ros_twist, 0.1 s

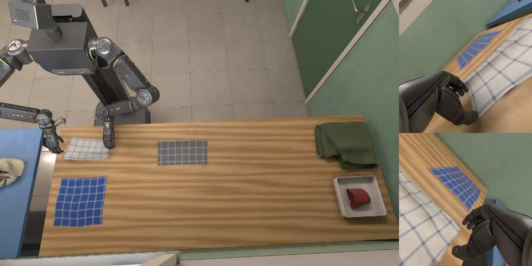R 454 -119 861, 0 0 -100, 100 7 0, 43, tips 12 11 104, 18 67 105, 3 67 105, -11 68 102, -23 70 92. L 423 127 799, 24 -2 -97, -97 7 -24, 40, tips 12 -15 104, 17 -67 105, 3 -68 105, -10 -68 102, -23 -70 92. Base. Camera 966 634 2217, -38 2 -92, 4 100 0

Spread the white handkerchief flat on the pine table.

right_twist: {linear: {x: 0.000, y: 0.000, z: 0.000}, angular: {x: 0.00, y: 0.00, z: 0.00}}
right_gripper: {position: 0.044}
right_thumb: {thumb_x: 0.000, thumb_y: 0.000, thumb_z: 0.000}
right_index: {index_x: 0.000, index_y: 0.000, index_z: 0.000}
right_middle: {middle_x: 0.000, middle_y: 0.000, middle_z: 0.000}
right_ring: {ring_x: 0.000, ring_y: 0.000, ring_z: 0.000}
right_little: {little_x: 0.000, little_y: 0.000, little_z: 0.000}
left_twist: {linear: {x: -0.032, y: -0.011, z: -0.001}, angular: {x: 0.00, y: 0.00, z: 0.00}}
left_gripper: {position: 0.055}
left_thumb: {thumb_x: 0.000, thumb_y: 0.000, thumb_z: 0.000}
left_index: {index_x: 0.000, index_y: 0.000, index_z: 0.000}
left_middle: {middle_x: 0.000, middle_y: 0.000, middle_z: 0.000}
left_ring: {ring_x: 0.000, ring_y: 0.000, ring_z: 0.000}
left_little: {little_x: 0.000, little_y: 0.000, little_z: 0.000}
cmd_vel: {linear: {x: 0.000, y: 0.000}, angular: {z: 0.00}}
